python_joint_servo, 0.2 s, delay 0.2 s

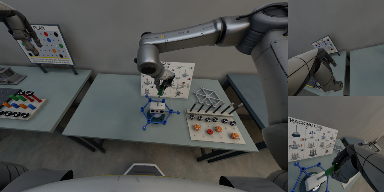R joints 98 39 -86 108 -103 107 -40, 524 -79 1094, 0 -1 -100, 59 -80 1, 16, tips 16 33 134, 26 65 135, 7 64 135, -11 46 61. L joints 89 104 -60 135 84 -91 81, 503 420 1312, 0 0 -100, -87 -49 0, 35, tips 13 -16 134, 16 -87 136, 7 -47 80, -11 -43 71. Torso joints 792. Base. Camera 132 6 1486, 64 2 -77, 3 -100 0
right.servo_j([1.717, 0.676, -1.494, 1.887, -1.800, 1.863, -0.700])
right.gripper.move(0.016)
right.move_thumb(0.016, 0.033, 0.134)
right.move_index(0.026, 0.065, 0.135)
right.move_middle(0.007, 0.064, 0.135)
right.move_ring(-0.011, 0.046, 0.061)
left.servo_j([1.550, 1.809, -1.049, 2.350, 1.474, -1.593, 1.419])
left.gripper.move(0.035)
left.move_thumb(0.013, -0.016, 0.134)
left.move_index(0.016, -0.087, 0.136)
left.move_middle(0.007, -0.047, 0.080)
left.move_ring(-0.011, -0.043, 0.071)
torso.move(0.792)
base.move(0.000, 0.000, 0.000)

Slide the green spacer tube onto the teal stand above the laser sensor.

right.servo_j([1.748, 0.656, -1.551, 1.874, -1.783, 1.807, -0.681])
right.gripper.move(0.001)
right.move_thumb(0.017, 0.046, 0.130)
right.move_index(0.025, 0.060, 0.134)
right.move_middle(0.006, 0.058, 0.133)
right.move_ring(-0.011, 0.045, 0.061)
left.servo_j([1.547, 1.811, -1.051, 2.352, 1.472, -1.588, 1.420])
left.move_thumb(0.013, -0.015, 0.134)
left.move_ring(-0.011, -0.044, 0.071)
torso.move(0.793)
